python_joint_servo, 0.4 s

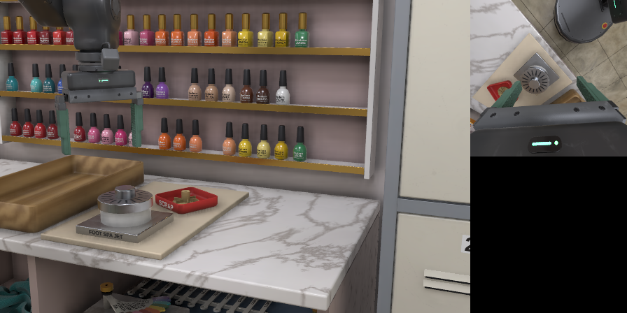R joints -26 21 98 0 61 141, 450 114 184, 0 0 -100, -90 43 0, 110. Torso joints 423. Base. Camera -202 -587 367, 81 54 -22, 55 -83 0
arm.servo_j([-0.448, 0.362, 1.703, -0.002, 1.071, 2.468])
arm.gripper.move(0.110)
torso.move(0.423)
base.move(0.000, 0.000, 0.000)

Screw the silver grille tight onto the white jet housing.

finish()
